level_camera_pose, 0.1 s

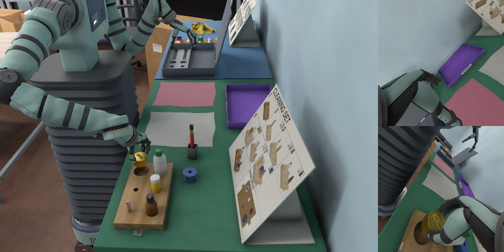R -191 682 881, 0 100 1, 47 -1 88, 43, tips 13 12 104, 20 67 105, 6 67 105. L -48 508 1431, 0 100 0, -100 0 7, 81, tips 13 10 103, 18 -89 104, 3 -90 105. Base. Camera 763, -2 54 84, 100 4 0
R452670470500600501547499588043t500500500i500500500m500500500 L488627608500600500400500507081t500500500i500500500m500500500 B500500500

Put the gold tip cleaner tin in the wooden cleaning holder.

R453673469500600500545500589028t501516497i499492499m500491498
